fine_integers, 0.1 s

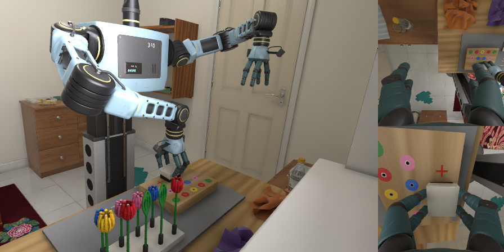R 293 7 83, -10 8 -99, -99 -5 10, 49, tips 19 -30 130, 19 36 131, -19 35 131, -19 -31 131. L 428 315 405, 0 0 -100, 0 -100 0, 112, tips 19 66 131, 19 -66 131, -19 -66 131, -19 66 131. Base. Camera 825 -554 465, -61 74 -27, 76 65 7
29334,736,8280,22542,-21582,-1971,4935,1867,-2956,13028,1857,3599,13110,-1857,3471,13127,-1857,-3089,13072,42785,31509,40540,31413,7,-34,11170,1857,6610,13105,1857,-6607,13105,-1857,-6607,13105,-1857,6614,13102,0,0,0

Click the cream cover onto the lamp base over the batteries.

29088,902,7414,22632,-21674,-625,3479,1864,-750,12319,1857,-90,11914,-1857,-322,11826,-1857,441,11688,42782,31516,40540,31422,8,-18,11170,1857,6610,13104,1857,-6607,13105,-1857,-6607,13104,-1857,6614,13101,2,4,0
